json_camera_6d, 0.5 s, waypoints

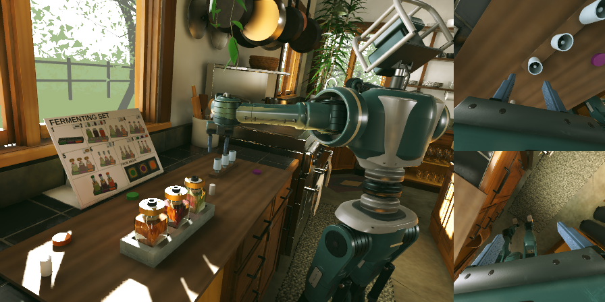R 554 -100 1344, -11 95 28, 90 -3 44, 110. L -40 -4 1212, -10 96 27, 98 6 18, 56. Base. Camera 476, 11 -95 -28
{"right": {"position": [0.554, -0.100, 1.344], "rotation": [-0.426, -0.300, 0.854, 0.898, -0.027, 0.438], "gripper": 0.110}, "left": {"position": [-0.040, -0.004, 1.212], "rotation": [-0.153, -0.285, 0.946, 0.983, 0.057, 0.176], "gripper": 0.056}, "base": [0.000, 0.000, 0.000]}

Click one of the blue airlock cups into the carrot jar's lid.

{"right": {"position": [0.554, -0.100, 1.343], "rotation": [-0.426, -0.300, 0.854, 0.898, -0.027, 0.438], "gripper": 0.110}, "left": {"position": [-0.037, 0.012, 1.239], "rotation": [-0.156, -0.294, 0.943, 0.982, 0.059, 0.181], "gripper": 0.056}, "base": [0.000, 0.000, 0.000]}
